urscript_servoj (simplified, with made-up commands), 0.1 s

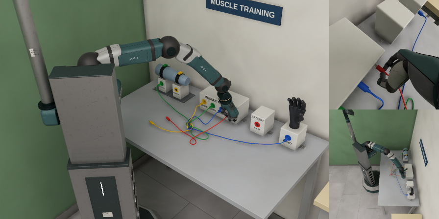R joints 75 80 60 28 59, 265 -612 50, 47 26 -85, -52 -69 -50, 2, tips 18 34 106, 19 56 108, 7 45 63. Torso joints 799. Base. Camera -1363 -349 1228, 83 3 -56, 0 -100 -6
servoj([1.3052, 1.3918, 1.0454, 0.4893, 1.0351])
rq_move(250)
set_thumb([0.018, 0.034, 0.106])
set_index([0.019, 0.056, 0.108])
set_middle([0.007, 0.045, 0.063])
set_torso([0.799])
set_base([0.000, 0.000, 0.0000])

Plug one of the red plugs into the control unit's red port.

servoj([1.3019, 1.4004, 1.0264, 0.4985, 1.0391])
rq_move(253)
set_thumb([0.018, 0.038, 0.105])
set_index([0.020, 0.051, 0.105])
set_base([0.000, 0.000, 0.0003])
